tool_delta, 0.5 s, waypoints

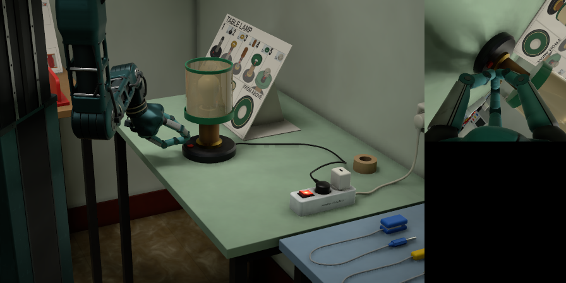R -80 744 1747, 76 56 34, 51 -83 22, 0, tips 0 -7 152, 7 4 153, -7 4 152. Base. Camera 1605, 0 40 92, 100 0 0

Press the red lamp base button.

R503498527500499500500t500503498i494497497m504498498 B500500500
